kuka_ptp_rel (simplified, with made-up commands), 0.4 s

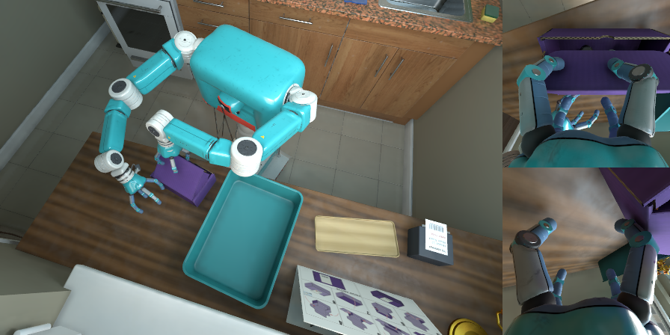R joints 83 32 -66 57 109 -65 -60, 618 -50 56, 6 59 -81, -9 81 58, 106, tips 0 -60 123, 58 0 124, 0 60 123, -60 0 123. L joints 106 21 -74 82 93 -91 43, 456 -43 136, 13 1 -99, -75 66 -9, 79, tips 0 47 123, 48 0 123, 0 -45 123, -45 0 123. Torso joints 303. Base. Camera 635 436 991, -35 -23 -91, -57 83 1

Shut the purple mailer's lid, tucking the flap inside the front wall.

R: GRIP(105.6)
R: SET_index({index_x 2.7, index_y 0.0, index_z -0.7})
L: PTP_REL {A1 -0.76, A2 0.52, A3 -3.60, A4 7.32, A5 -4.84, A6 3.89, A7 6.65}
L: GRIP(49.3)
L: SET_thumb({thumb_x 0.0, thumb_y -6.9, thumb_z -1.1})
L: SET_index({index_x -6.7, index_y 0.0, index_z -0.7})
L: SET_middle({middle_x 0.0, middle_y 7.3, middle_z -1.1})
L: SET_ring({ring_x 6.8, ring_y 0.0, ring_z -1.1})
